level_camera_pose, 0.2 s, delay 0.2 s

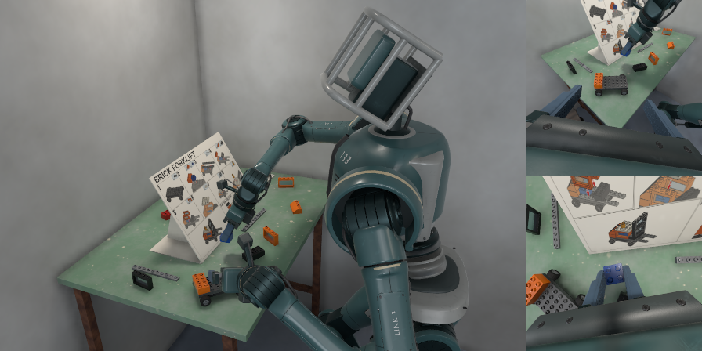R -127 720 1123, -43 89 13, 29 0 96, 31. L -75 631 810, -30 49 82, 95 20 23, 110. Base. Camera 802, -1 43 90, 100 3 0
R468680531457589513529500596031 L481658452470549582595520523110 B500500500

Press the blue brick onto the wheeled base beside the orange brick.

R465675513455590500500500600000
